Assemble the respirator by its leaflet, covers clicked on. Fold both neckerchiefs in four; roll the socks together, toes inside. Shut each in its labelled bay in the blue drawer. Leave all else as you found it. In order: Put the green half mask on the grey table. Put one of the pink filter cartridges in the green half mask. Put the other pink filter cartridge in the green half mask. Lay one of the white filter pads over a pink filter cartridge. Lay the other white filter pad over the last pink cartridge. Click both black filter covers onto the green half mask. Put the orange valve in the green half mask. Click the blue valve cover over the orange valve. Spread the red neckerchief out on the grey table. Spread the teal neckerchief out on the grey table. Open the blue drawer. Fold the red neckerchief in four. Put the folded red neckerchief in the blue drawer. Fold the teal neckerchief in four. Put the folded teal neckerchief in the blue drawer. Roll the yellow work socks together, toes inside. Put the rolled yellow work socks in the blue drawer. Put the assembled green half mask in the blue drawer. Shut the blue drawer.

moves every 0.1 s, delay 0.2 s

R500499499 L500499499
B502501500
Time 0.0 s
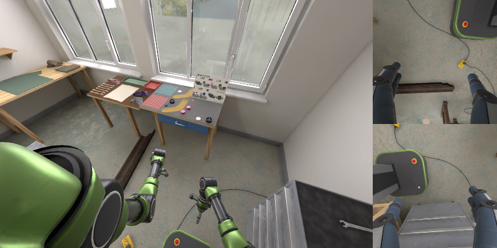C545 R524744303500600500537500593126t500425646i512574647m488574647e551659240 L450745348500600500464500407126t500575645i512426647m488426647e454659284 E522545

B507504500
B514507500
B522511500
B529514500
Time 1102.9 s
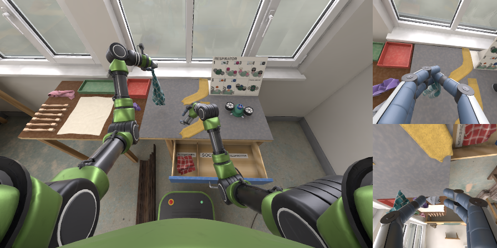C558 R497668366443582509493507400034t500474645i512525647m488525647e551655266 L449622424511574567599491493000t500503644i512502646m488497647e437624313 E500557

hold
hold
hold
hold
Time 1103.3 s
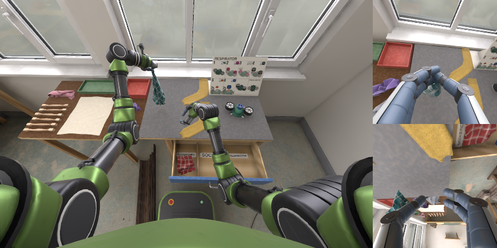C558 R497668366443582509493507400034t500474645i512525647m488525647e551655266 L449622424511574567599491493000t500503644i512502646m488497647e437624313 E500557

hold
hold
L500499498
L500502494
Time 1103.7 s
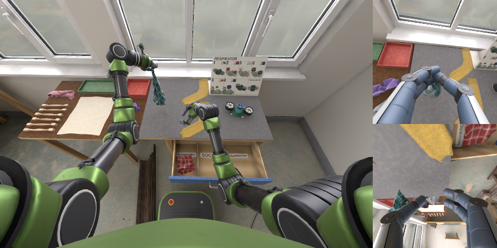C558 R497668366443582509493507400034t500474645i512525647m488525647e551655266 L449622424511574567599491493000t500503644i512502646m488497647e437624313 E500557

L500506489499500500500
L499510484
L498514480498500500500
L498516477498500500500
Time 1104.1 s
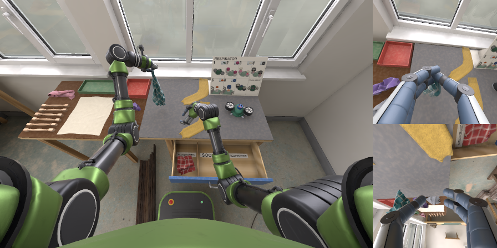C558 R497668366443582509493507400034t500474645i512525647m488525647e551655266 L449623421511574566599491494000t500503644i512502646m488497647e437626311 E500557

L498518475498500500500
L498518475498500501500
L498519475497500501500
L499519476497500501500
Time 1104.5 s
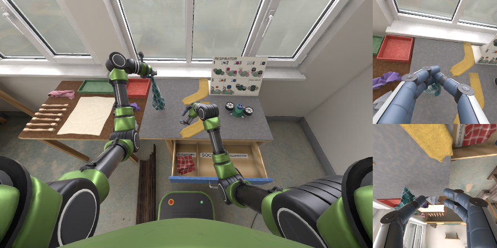C558 R497668366443582509493507400034t500474645i512525647m488525647e551655266 L448629413511576564599491494000t500503644i512502646m488497647e437632305 E500557

L499520476496500501500
L499520476496500502500
L498520476495499502500i500518489
L498521477495499502500
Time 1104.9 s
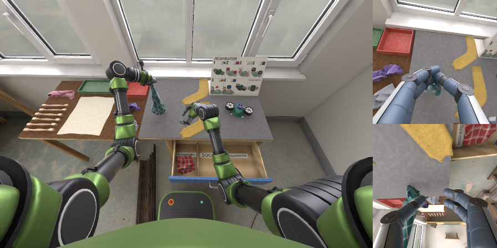C558 R497668367443582509493507400034t500474645i512525647m488525647e551655266 L447636405510578561600492494000t500503644i512502646m488497647e438638299 E500557

L498520477496499502500
L499521477496500503500
L499520477495500503500
L499520477495500502500
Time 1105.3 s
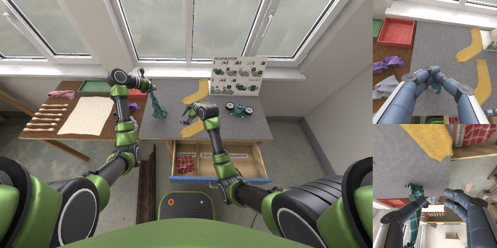C558 R496668367443582509493507400034t500474645i512525647m488525647e551655266 L447644398507582557600495496000t500503644i512502646m488498647e439642293 E500557

L498521476495500502500
L498521476495499502500
L498520477496499502500
L498520477495499502500
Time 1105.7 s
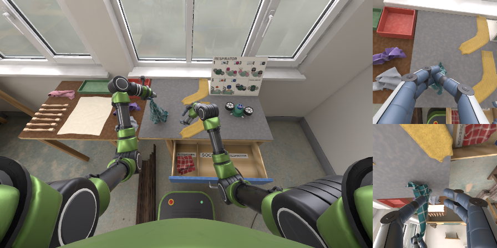C558 R496668367443582509493507400034t500474645i512525647m488525647e551655266 L446651390505585553600497496000t500503644i512502646m488498647e439646287 E500557

L498520477495500502500
L498521477495500502500
L498521477495499502500
L498520477495499501500
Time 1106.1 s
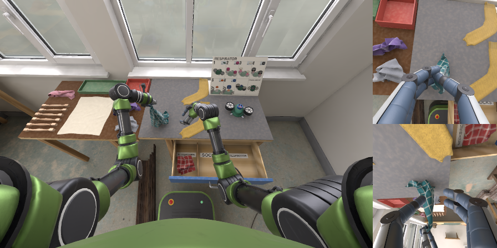C558 R497668367443582509493507400034t500474645i512525647m488525647e551655266 L445659382503588548600499497000t500503644i512502646m488498647e440649281 E500557

L498520476494499501500
L498520476494499501500
L498521476494499501500
L498520477494499500500
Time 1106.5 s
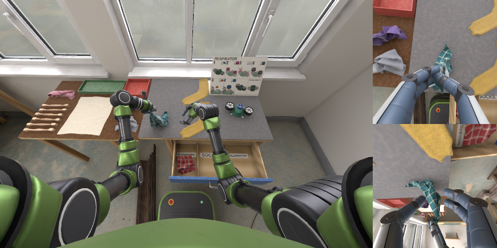C558 R496668367443582509493507400034t500474645i512525647m488525647e551655267 L444667374501591541600500498000t500503644i512502646m488498647e441652275 E500557

L497520477493500500500
L497520477493500500500
L497520477494499500500
L498520477494499500500
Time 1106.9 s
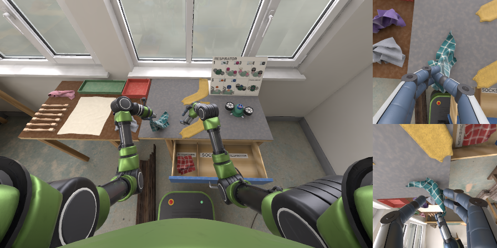C558 R496668367443582509493507400034t500474645i512525647m488525647e551655267 L444673367501594535600500499000t500503644i512502646m488498647e442654269 E500557

L498520476494499500500
L498520477494499501500
L497520477494499501500
L497518479494499501500
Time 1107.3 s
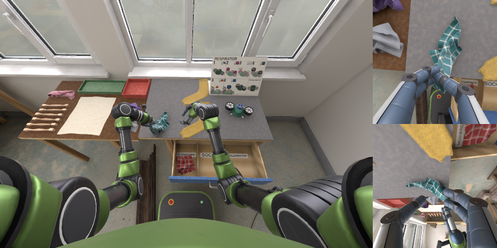C558 R497668367443582509493507400034t500474645i512525647m488525647e551655267 L443681358500596528600500500000t500503644i512502646m488498647e443655263 E500557

L498517480494500500500
L499513484
L499510487497500500500
L500506492
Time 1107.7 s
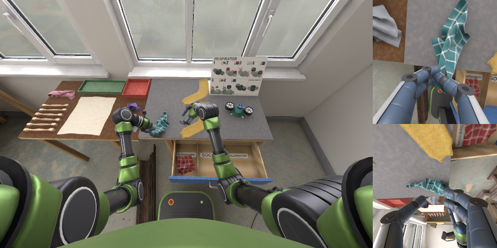C558 R496668367443582509493507400034t500474645i512525647m488525647e551655267 L442686352500598522600500500000t500503644i512502646m488498647e444656259 E500557

hold
hold
hold
hold
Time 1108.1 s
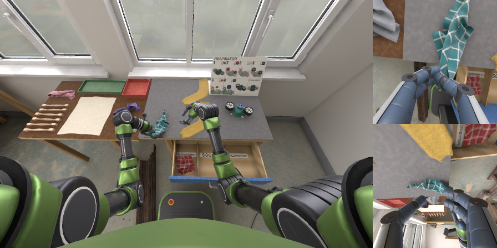C558 R496668367443582509493507400034t500474645i512525647m488525647e551655267 L442688351500598521600500500000t500503644i512502646m488498647e444656258 E500557

L500499499
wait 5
R496503501500500499500t500502500i500498500m500498500
R490507504499501498500t500507498i500494498m500494498
R484511507t500503499i500497499m500497499
R480514509499502497500t500509497i500493498m500493498
R477516510499502496500t500498501i500501501m500501501
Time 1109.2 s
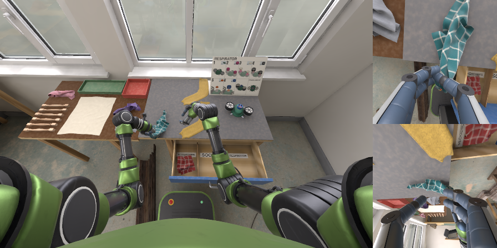C558 R495670368445583509493506400027t500478645i512522646m488522646e550654268 L442688351500598521600500501000t500503644i512502646m488498647e444656258 E500557

R475518511498502496500i500502501m500502501
R474518511499502496500
R474519511499502496500
R474519511499503496500
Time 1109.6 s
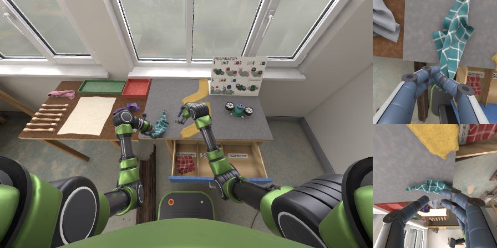C558 R487676371448585509491505400026t500478645i512521646m488521646e546652273 L442688351500598521600500501000t500503644i512502646m488498647e444656258 E500557

R474519511498503496500
R475519511498503497500
R476520511498502497500
R476521511498502498500
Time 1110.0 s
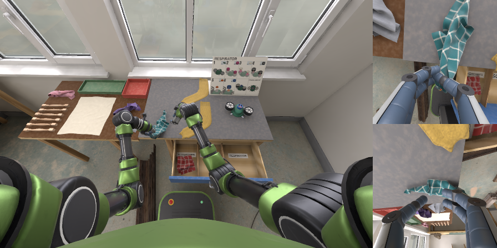C558 R478683375453588508489503401028t500477645i512522646m488522646e540649278 L442688351500598521600500501000t500503644i512502646m488498647e444656258 E500557

R477520510499503498500
R478519509499503499500
R481517508499503499500
R485514506499502499500
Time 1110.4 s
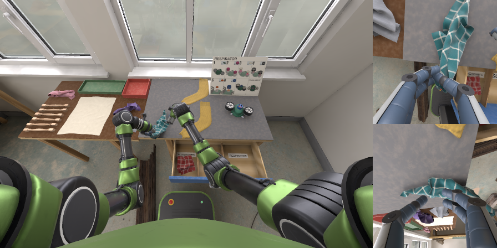C558 R469690379455589507486501401028t500477645i512522646m488522646e535646283 L442688350500598521600500501000t500503644i512502646m488498647e444656258 E500557

R488510505
R493506502
hold
hold
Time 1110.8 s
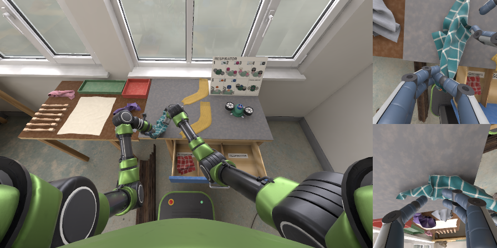C558 R464695382456590507484500401028t500477645i512522646m488522646e531643287 L442688350500598521600500501000t500503644i512502646m488498647e444656258 E500557

hold
R501501499
R500503499
R499506499
R498507499
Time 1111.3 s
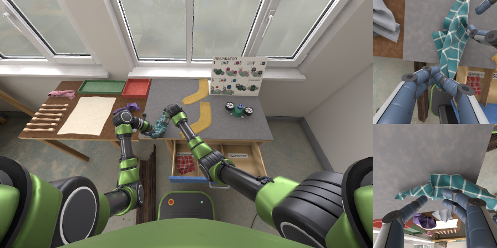C558 R463696382456590507484500401028t500477645i512522646m488522646e531643287 L442688350500598521600500500000t500503644i512502646m488498647e444656258 E500557

R498508499500501500500
R498508499
R498509499
R497508499500500500500
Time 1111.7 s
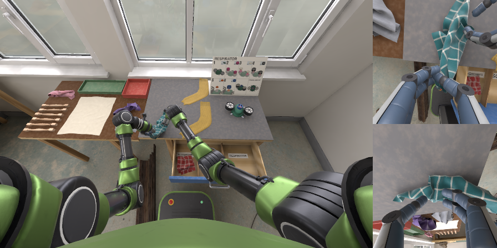C558 R463699382457590507483500401028t500477645i512522646m488522646e530642287 L442688350500598521600500500000t500503644i512502646m488498647e444656258 E500557

R498508499
R498507499
R499506499
R499504499
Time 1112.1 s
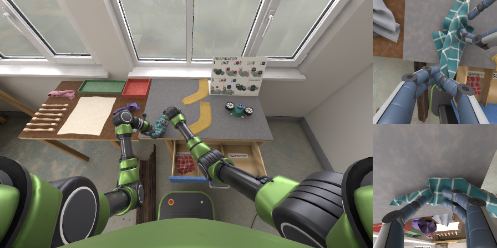C558 R462702382457590507483500401028t500477645i512522646m488522646e530642288 L442688350500598521600500500000t500503644i512502646m488498647e444656258 E500557

hold
hold
hold
hold
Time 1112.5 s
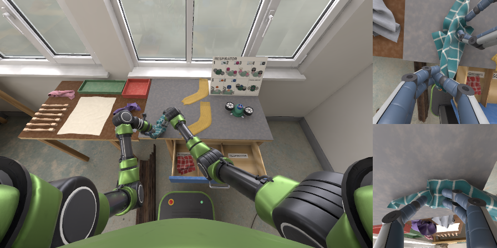C558 R461703382457590507483500401028t500477645i512522646m488522646e529641288 L442688350500598521600500500000t500503644i512502646m488498647e444656258 E500557

hold
Rt500501500i500499500m500499500
R500500500t500504500i500496500m500496500
R501500501500500499500
R501499502t500504500i500496500m500496500
R501499502t500504500i500496500m500496500
R501499502t500504500i500496500m500496500
R501499502t500504500i500496500m500496500
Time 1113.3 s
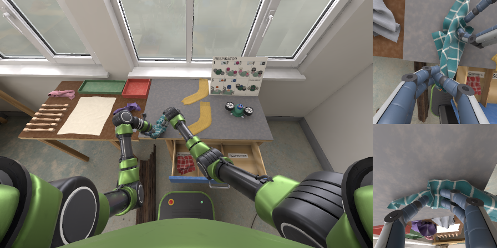C558 R461704382457590507483500401020t500481645i512518646m488518646e529641289 L442688350500598521600500500000t500503644i512502646m488498647e444656258 E500557

R501498502t500504500i500496500m500496500
R501498502t500504500i500496500m500496500
R502498502t500504500i500495500m500495500
Rt500504500i500495500m500495500
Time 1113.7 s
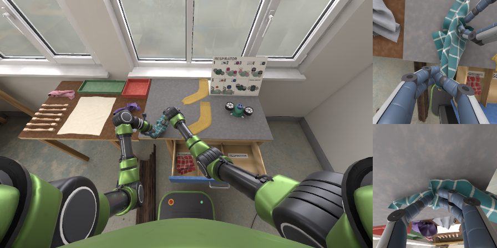C558 R461704383458590507483500401011t500486645i512514646m488513646e528640290 L442688350500598521600500501000t500503644i512502646m488498647e444656258 E500557

R501499500t500504500i500495500m500495500
Rt500504500i500495500m500495500
Rt500505500i500495500m500495500
Rt500505500i500495500m500495500
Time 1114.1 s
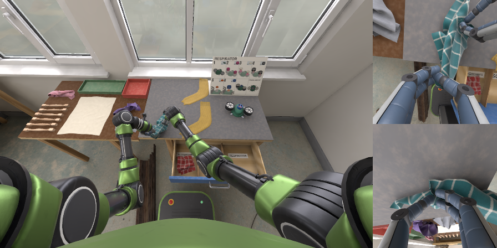C558 R461703384458590507483500401001t500491645i512508647m488508647e528640290 L442688350500598521600500500000t500503644i512502646m488498647e444656258 E500557

Rt500505500i500495500m500495500
Rt500506500i500494500m500494500
Rt500511495i500491496m500491496
Rt500522488i500482491m500482491
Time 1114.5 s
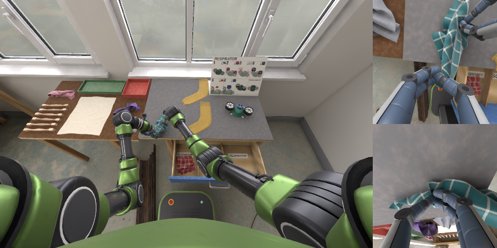C558 R461703384458590507483500401000t500493647i512505648m488505648e528640290 L442688350500598521600500501000t500503644i512502646m488498647e444656258 E500557

Rt500529481i500476486m500475486
hold
hold
Rt500527483i500478488
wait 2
R502497499
R503495499
R505492499500500501500
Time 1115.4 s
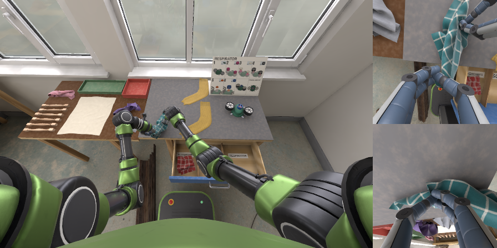C558 R461703384458590507483500401000t500496646i512502647m488504648e528640290 L442688350500598521600500501000t500503644i512502646m488498647e444656258 E500557

R506490499
R507489499
R508487499
R508487498
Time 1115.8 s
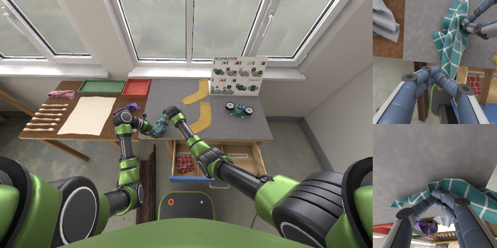C558 R463701384457590507483500401000t500496646i512502647m488504648e530641289 L442688350500598521600500501000t500503644i512502646m488498647e444656258 E500557

R508487498
R507488498
R506489499
R505491499500499501500
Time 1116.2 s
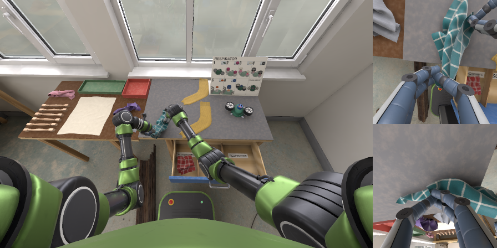C558 R465697383457590507483500401000t500496646i512502647m488504648e531642288 L442688350500598521600500500000t500503644i512502646m488498647e444656258 E500557

R504493499
hold
R502497499500500500500
R501498499
